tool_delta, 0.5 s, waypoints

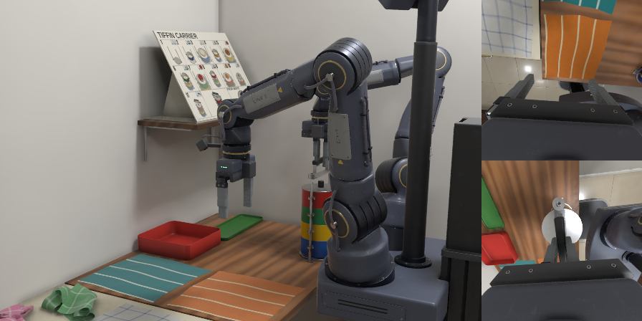R 239 338 1791, 0 100 0, 87 0 -49, 15. L -9 378 1417, 0 100 0, 47 0 88, 110. Base. Camera 625, 0 18 98, 100 -1 0

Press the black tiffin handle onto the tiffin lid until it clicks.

R501502504500500500485 L500500500500500500500 B500500500
